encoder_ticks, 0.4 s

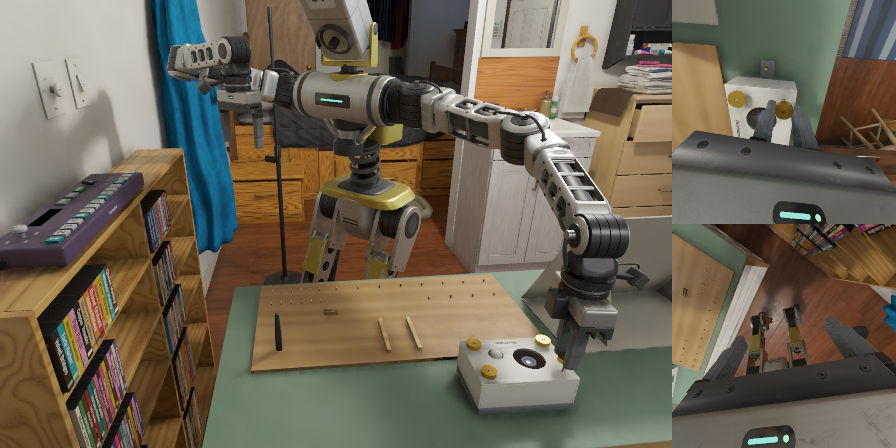R joints 110 41 -85 123 -67 96 -96, 320 -118 327, 0 0 -100, 0 -100 0, 110. L joints 75 75 -96 40 -77 74 89, 356 684 101, 0 0 -100, 82 58 0, 23. Torso joints 417. Base. Camera 1013 748 569, -71 -58 -40, -63 78 0
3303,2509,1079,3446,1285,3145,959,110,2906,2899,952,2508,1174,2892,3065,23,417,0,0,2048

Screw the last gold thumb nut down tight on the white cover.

3303,2509,1079,3445,1284,3145,959,110,2871,2879,953,2478,1201,2868,3048,14,417,0,0,2048
